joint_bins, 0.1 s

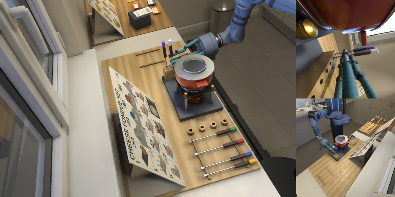R joints 90 -52 73 97 89 91 42, 611 -263 949, 90 40 -16, -8 51 85, 23. Torso joints 793. Base. Camera 487 617 1662, 20 -65 -73, -98 -16 -13

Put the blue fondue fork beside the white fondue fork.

129 128 128 128 126 128 128 45 128 128 128 128
